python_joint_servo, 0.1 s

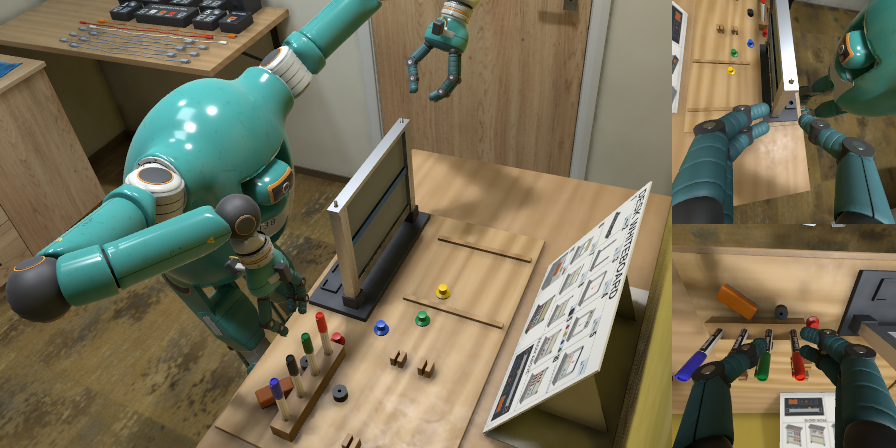R joints 97 102 -64 138 100 -80 -34, 370 -284 144, 17 3 -98, -9 100 2, 36, tips 0 -27 146, 12 26 147, -12 25 147. L joints 135 90 -96 94 -28 91 -149, 422 229 323, -20 -60 -77, -98 12 16, 32, tips 0 25 145, 12 -24 146, -12 -24 146. Torso joints 431. Base. Camera 901 -824 980, -45 61 -65, 86 48 -14
right.servo_j([1.696, 1.782, -1.113, 2.409, 1.751, -1.394, -0.591])
right.gripper.move(0.036)
right.move_thumb(0.000, -0.027, 0.146)
right.move_index(0.012, 0.026, 0.147)
right.move_middle(-0.012, 0.025, 0.147)
left.servo_j([2.358, 1.579, -1.673, 1.632, -0.494, 1.583, -2.602])
left.gripper.move(0.032)
left.move_thumb(0.000, 0.025, 0.145)
left.move_index(0.012, -0.024, 0.146)
left.move_middle(-0.012, -0.024, 0.146)
torso.move(0.431)
base.move(0.000, 0.000, 0.000)

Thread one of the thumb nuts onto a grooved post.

right.servo_j([1.582, 1.805, -1.164, 2.451, 1.613, -1.267, -0.730])
right.move_thumb(0.000, -0.028, 0.146)
right.move_middle(-0.012, 0.026, 0.147)
left.servo_j([2.357, 1.578, -1.673, 1.631, -0.494, 1.583, -2.603])
left.move_middle(-0.012, -0.023, 0.146)
